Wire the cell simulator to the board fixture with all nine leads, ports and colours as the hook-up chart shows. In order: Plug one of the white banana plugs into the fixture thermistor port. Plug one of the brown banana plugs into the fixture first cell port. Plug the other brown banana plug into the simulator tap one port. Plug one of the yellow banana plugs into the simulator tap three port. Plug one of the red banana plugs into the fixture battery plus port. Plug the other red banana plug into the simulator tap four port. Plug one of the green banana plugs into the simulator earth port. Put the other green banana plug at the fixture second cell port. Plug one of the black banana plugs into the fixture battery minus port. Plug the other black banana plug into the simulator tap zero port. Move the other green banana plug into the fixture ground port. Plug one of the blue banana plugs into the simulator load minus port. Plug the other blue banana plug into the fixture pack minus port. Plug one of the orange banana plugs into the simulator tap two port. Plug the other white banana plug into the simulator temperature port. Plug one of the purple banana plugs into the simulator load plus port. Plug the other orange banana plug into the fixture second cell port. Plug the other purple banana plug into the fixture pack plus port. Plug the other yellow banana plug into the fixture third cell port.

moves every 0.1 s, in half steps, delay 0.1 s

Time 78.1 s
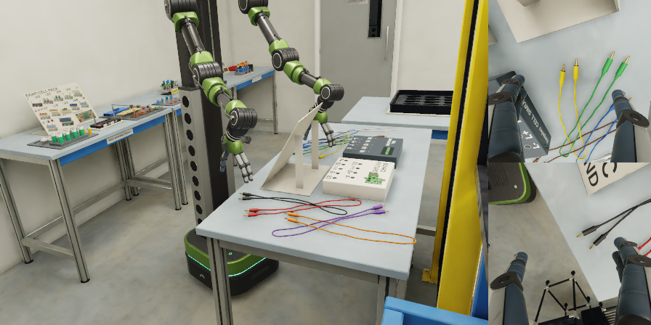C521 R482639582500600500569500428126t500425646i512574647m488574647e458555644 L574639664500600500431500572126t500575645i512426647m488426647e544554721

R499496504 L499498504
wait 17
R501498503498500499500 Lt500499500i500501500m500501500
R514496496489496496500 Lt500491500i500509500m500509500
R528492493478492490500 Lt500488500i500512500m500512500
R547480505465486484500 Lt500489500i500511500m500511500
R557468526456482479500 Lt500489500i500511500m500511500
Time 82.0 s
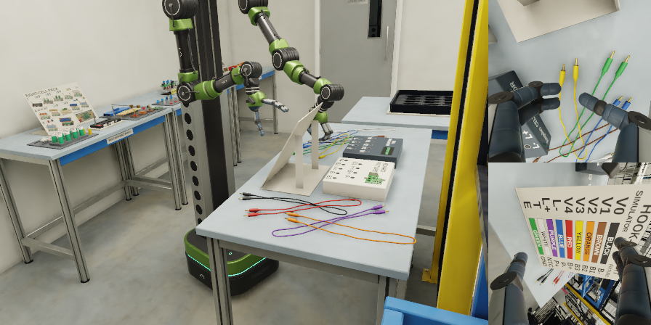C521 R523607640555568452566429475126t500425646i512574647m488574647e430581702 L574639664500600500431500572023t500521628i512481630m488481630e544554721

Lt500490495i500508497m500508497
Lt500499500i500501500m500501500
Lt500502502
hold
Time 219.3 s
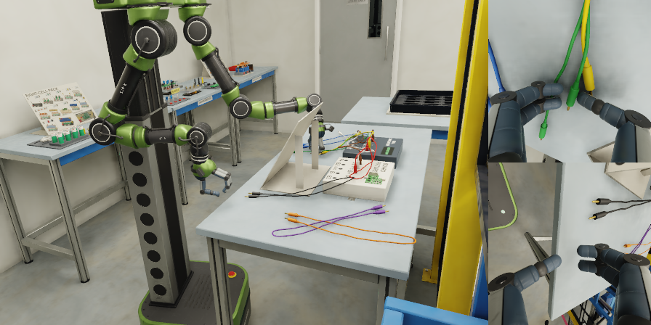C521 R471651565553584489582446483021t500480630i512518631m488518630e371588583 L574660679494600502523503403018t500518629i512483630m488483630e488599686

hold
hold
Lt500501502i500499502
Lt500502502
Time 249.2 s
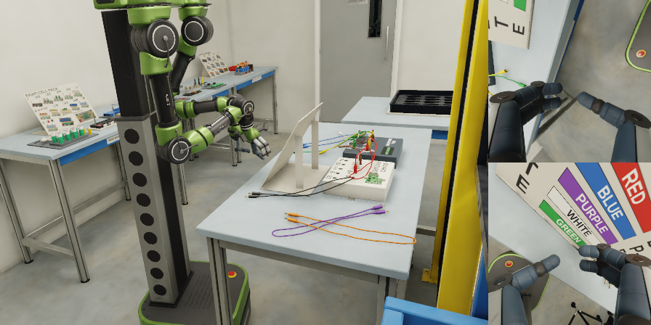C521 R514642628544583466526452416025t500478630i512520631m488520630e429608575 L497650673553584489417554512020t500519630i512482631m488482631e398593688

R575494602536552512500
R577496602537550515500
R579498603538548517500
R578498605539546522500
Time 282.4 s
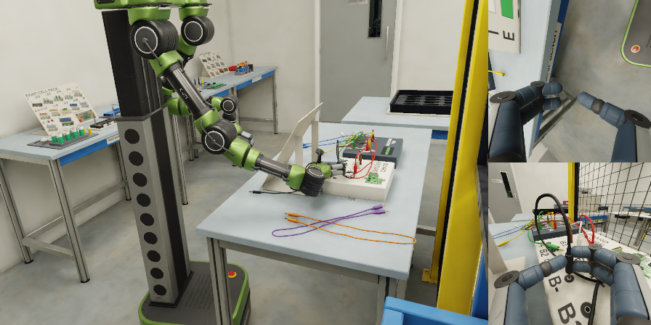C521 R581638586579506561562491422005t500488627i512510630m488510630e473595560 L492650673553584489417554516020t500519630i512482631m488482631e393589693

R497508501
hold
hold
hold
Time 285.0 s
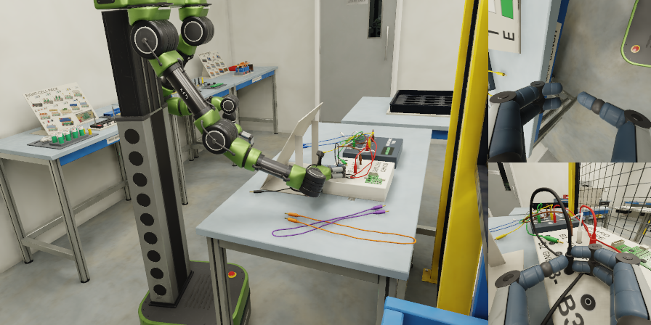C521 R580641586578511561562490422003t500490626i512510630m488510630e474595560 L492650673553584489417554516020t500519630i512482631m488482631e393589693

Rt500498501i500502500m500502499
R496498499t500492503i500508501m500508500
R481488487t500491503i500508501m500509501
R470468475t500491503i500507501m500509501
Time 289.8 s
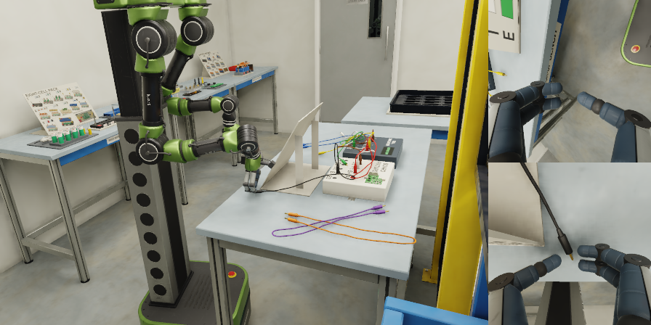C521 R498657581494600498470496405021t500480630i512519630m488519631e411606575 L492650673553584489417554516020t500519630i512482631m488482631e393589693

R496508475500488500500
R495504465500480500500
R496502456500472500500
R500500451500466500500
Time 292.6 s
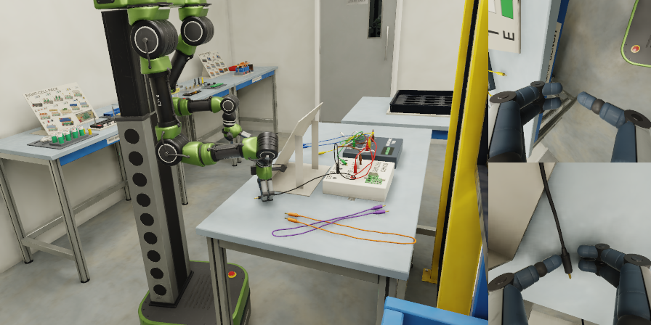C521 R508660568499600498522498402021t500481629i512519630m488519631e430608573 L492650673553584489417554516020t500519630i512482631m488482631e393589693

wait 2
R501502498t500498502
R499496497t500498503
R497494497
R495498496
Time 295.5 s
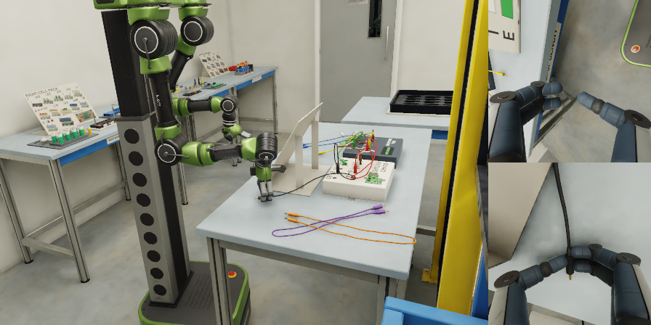C521 R508661568499600497521498402005t500488627i512510630m488511630e429608573 L492650673553584489417554516020t500519630i512482631m488482631e393589693

R466414476480494459500
R457410464469480454500
R469416454462472456500
R516434442458466461500
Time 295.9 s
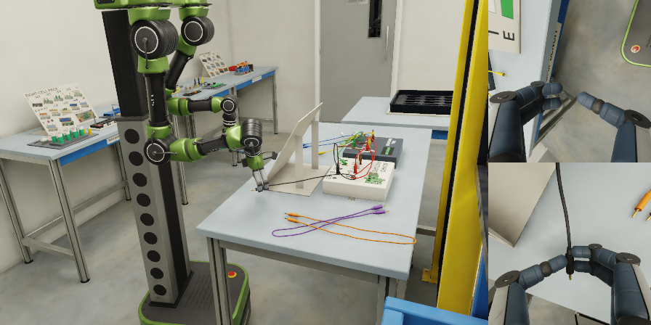C521 R505648564521597488522484404005t500488627i512510630m488511630e416607577 L492650673553584489417554517020t500519630i512482631m488482631e393589693

R562452436458466469500
R604466436462466476500
R628472440466470482500
R641472446469472485500
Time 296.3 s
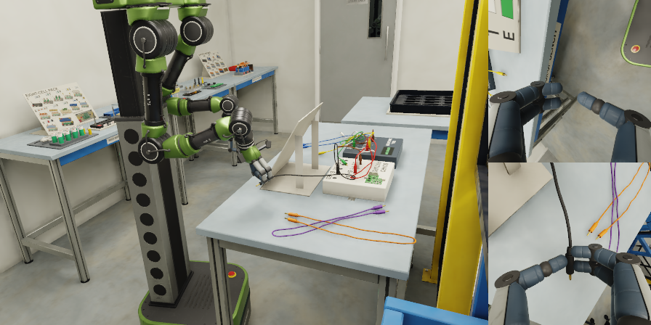C521 R513637553544586473534456417005t500488627i512510630m488511630e415607577 L492650673553584489417554516020t500519630i512482631m488482631e393589693

R645468452472474488500
R643460458474476489500
R644454462475478492500
R642446468475480492500
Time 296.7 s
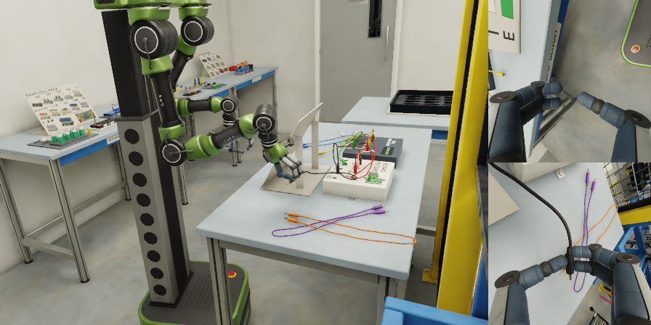C521 R538632544555577467542440432005t500488627i512510630m488511630e436608571 L492650673553584489417554517020t500519630i512482631m488482631e393589693

R641440472477480492500
R632434477479480493500
R623432480481482494500t500506497i500494497
R602436486483486494500
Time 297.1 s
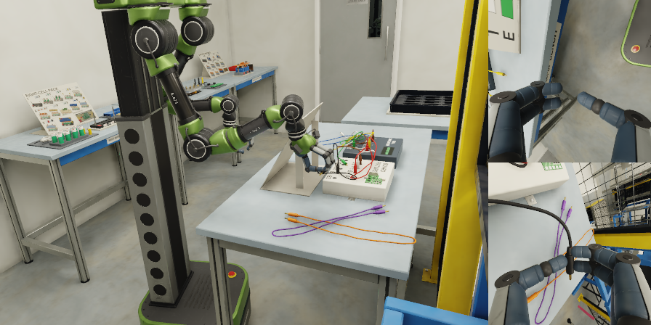C521 R563622539563569464547430447005t500488627i512510630m488511630e458603566 L492650673553584489417554517020t500519630i512482631m488482631e393589693

R579446491487488495500
R546464496
R520482498
hold
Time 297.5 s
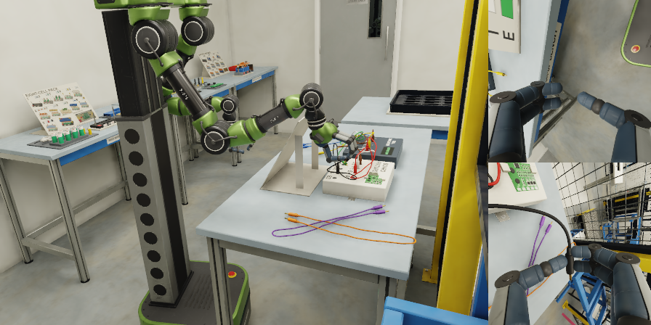C521 R579613537567565464549425456005t500488627i512510630m488511630e472597565 L492650673553584489417554517020t500519630i512482631m488482631e393589693

R498498499
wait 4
R496498501
hold
hold
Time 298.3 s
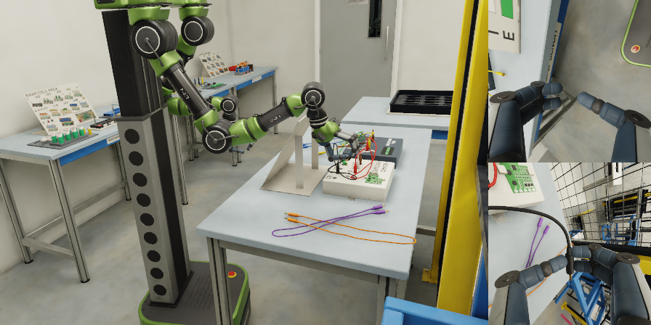C521 R579612536567564464549424457005t500488627i512510630m488511630e472596564 L492650673553584489417554516020t500519630i512482631m488482631e393589693

hold
hold
R497488501e499490502 L498490499e500490500
R497472501e499474502 L498474499e500474500
R497452501e500458500 L498454499e500458500
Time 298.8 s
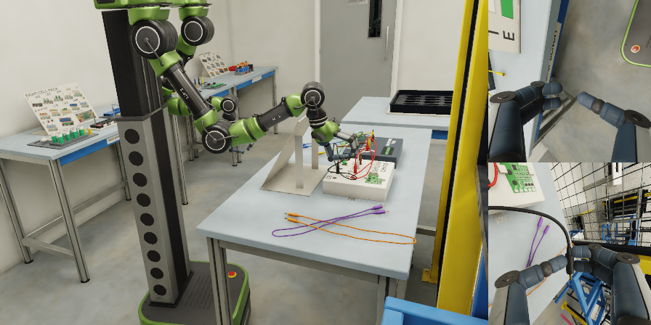C521 R579612536567565464549424457005t500488627i512510630m488511630e472596564 L492650673553584489417554516020t500519630i512482631m488482631e393588693

R497440501e502448501 L497440501e501450498
R498436499e503446499 L497436501e501448498
R500440500e502446501 L497442501e501448498
R498450499e500448500 L498450499e502450501
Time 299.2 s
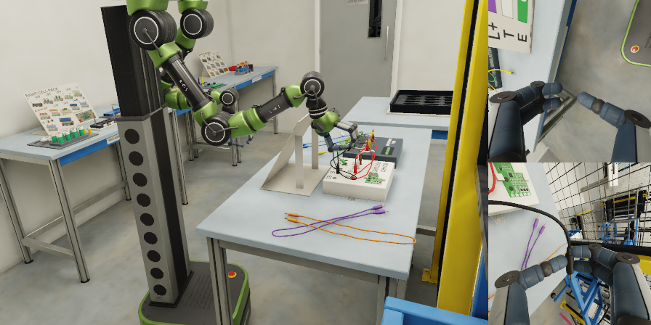C521 R579603537567564464549424457005t500488627i512510630m488511630e472588564 L492641673553584489417554516020t500519630i512482631m488482631e393581693

R497466501e495456503 L500466500e502454501
hold
hold
hold
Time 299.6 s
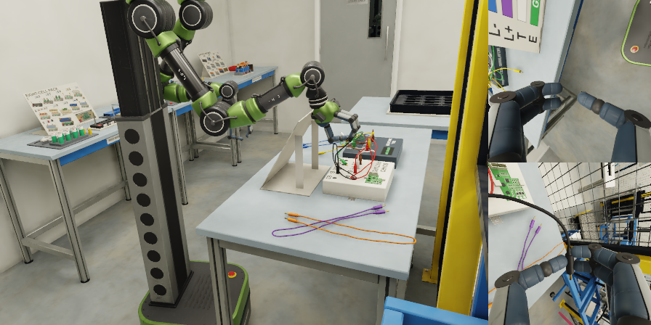C521 R579596537567564464549424457005t500488627i512510630m488511630e472580564 L492634673553584489417554516020t500519630i512482631m488482631e393573693

hold
hold
hold
B501502501
B503507503
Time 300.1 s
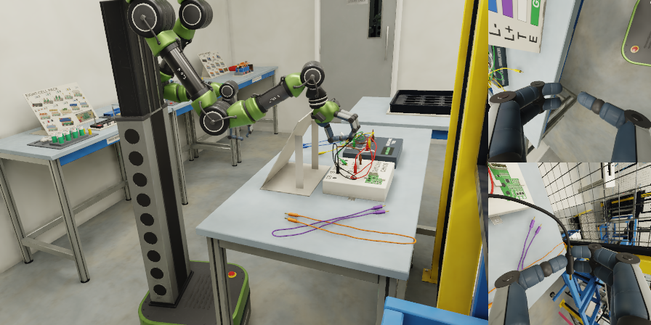C521 R579596537567564464549424457005t500488627i512510630m488511630e472580565 L492634673553584489417554516020t500519630i512482631m488482631e393573693

B507516506
R503498505498500499500 B510525509
B514534512
B517542515
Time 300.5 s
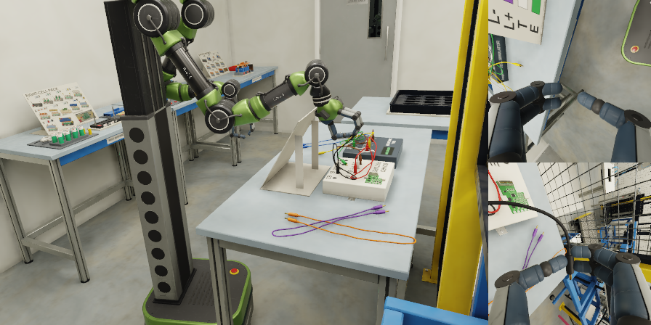C521 R585596546568564465550424458005t500488627i512510630m488511630e477580571 L496634680553584491417554515020t500519630i512482631m488482631e396573698

L500500506 B520549518
B522554520
B524559522
B526562524
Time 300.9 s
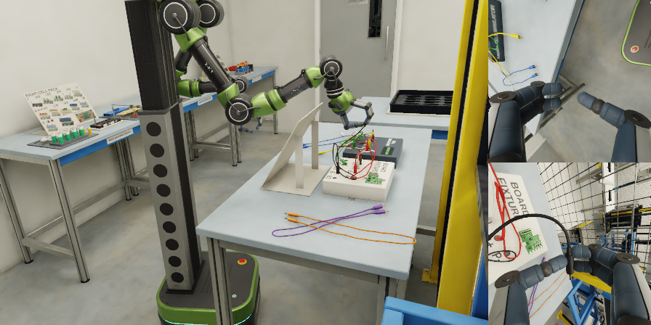C521 R603596575570564469552424461005t500488627i512510630m488511630e491580592 L506634704553584493416554510020t500519630i512482631m488482631e404573714

B526565525
B526566525
B526566524
R495496503 B526564524
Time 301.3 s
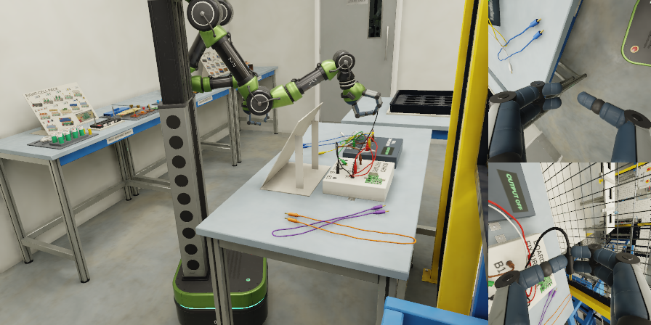C521 R622596613572564474555424465005t500488627i512510630m488511630e509580622 L516634735554584497416554504020t500519630i512482631m488482631e413572738

B525562523
B524557521
B521552519
Rt500505498i500496498m500494498 B518545517
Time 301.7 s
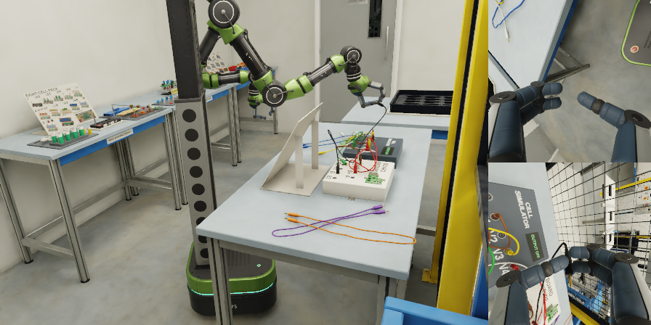C521 R637596650574564478557424469000t500492626i512506628m488508628e525580652 L524634765554584500416554499020t500519630i512482631m488482631e421572761

Rt500503499i500497499m500496499 B516538515
Rt500497505i500501503m500501503 B513530512
Rt500499505i500499503m500499503 B498496498
Rt500500504
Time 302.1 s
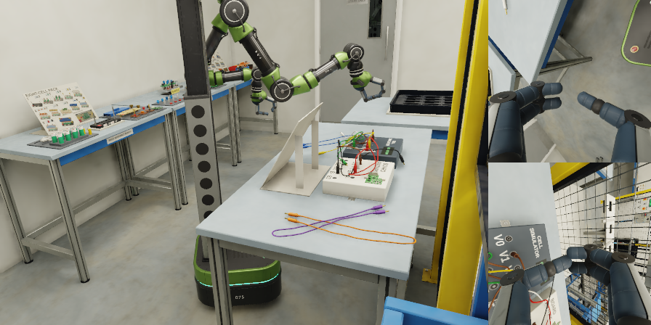C521 R645596673574564481558424471000t500493627i512505629m488505629e534580671 L527634783554584502416554495020t500519630i512482631m488482631e425572776

Rt500501500i500499500m500499500
Rt500505497i500496498m500496498
Rt500508494i500493496m500493496
Rt500508495
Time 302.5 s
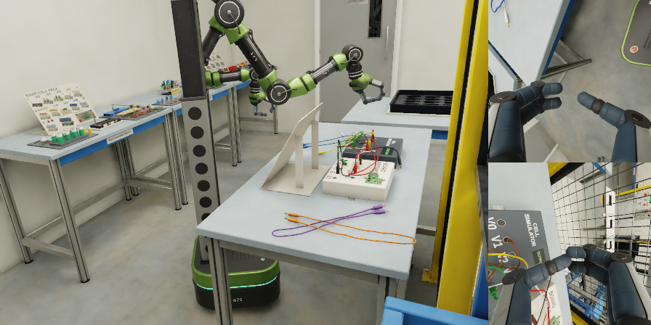C521 R641596660575564481557424469000t500494628i512503630m488504630e531580666 L525633773554584503416554497020t500519630i512482631m488482631e424572774

Rt500506496
Rt500505497i500496498m500496498
hold
hold
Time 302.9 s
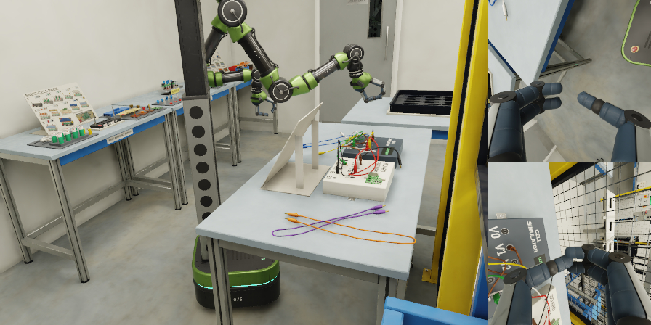C521 R643596666574564480558424470000t500496627i512502629m488502629e532580667 L526634778554584502416554496020t500519630i512482631m488482631e425573773

Rt500504497i500497498m500497498 B500500500
hold
hold
hold
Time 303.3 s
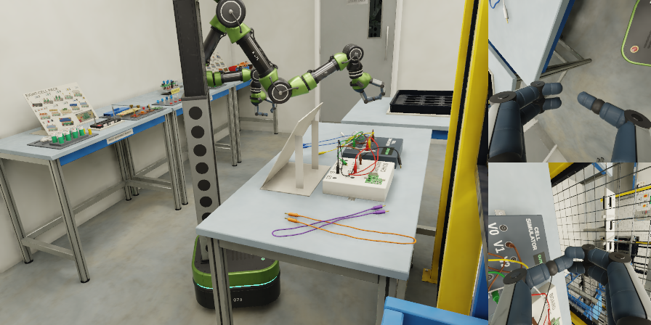C521 R643596664574564481558424470000t500496627i512502629m488502629e532580667 L526634776554584502416554497020t500519630i512482631m488482631e425572773

hold
hold
Rt500501499i500499500m500499500
Rt500498501i500502501m500502501
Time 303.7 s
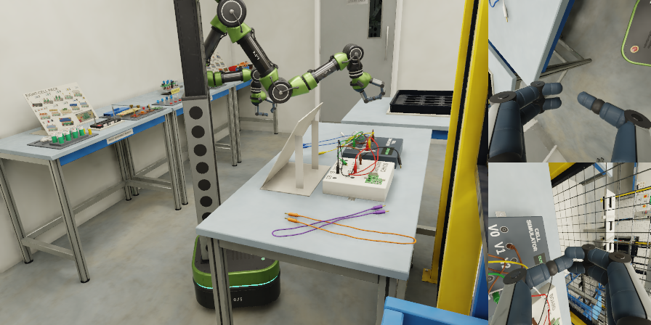C521 R643596665574564480558424470000t500496627i512502629m488502629e532580667 L526634777554584502416554497020t500519630i512482631m488482631e425572773

hold
Rt500499500
R499494491498498499500t500499500i500502500m500501500
R496488473496494499500t500494501i500507501m500507501
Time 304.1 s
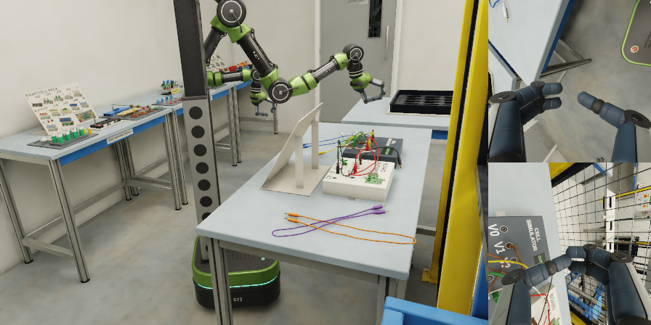C521 R643596665574564481558424470000t500494628i512504630m488504630e532580667 L526634777554584502416554497020t500519630i512482631m488482631e425572773

R493488451489484501500t500489501i500512501m500512501
R490496435477466501500t500488501i500512501m500513501
R491506427465450503500m500509500
R490514429458440505500i500504500
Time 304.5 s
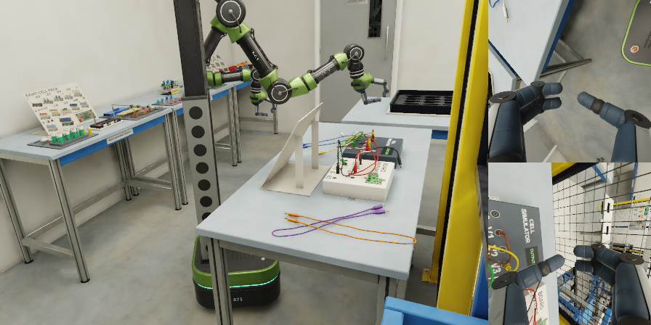C521 R642595657577563485561422484015t500483629i512515631m488515631e531580664 L526634777554584502416554497020t500519630i512482631m488482631e425572773

R492518436457434509500t500499500m500501499
R492520442456432512500t500501500
R492520449456432517500t500501500
R495520454457434521500
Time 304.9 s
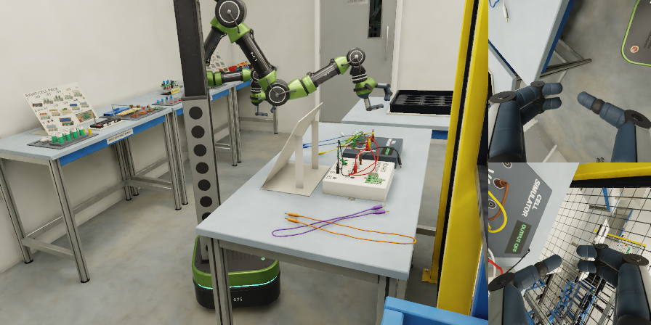C521 R641598646576564499562427529019t500481629i512518631m488518630e530581660 L526634777554584502416554497020t500519630i512482631m488482631e425572773

R496522456458434524500
R497522459457436526500
R496522461458436530500
R495522465459436533500
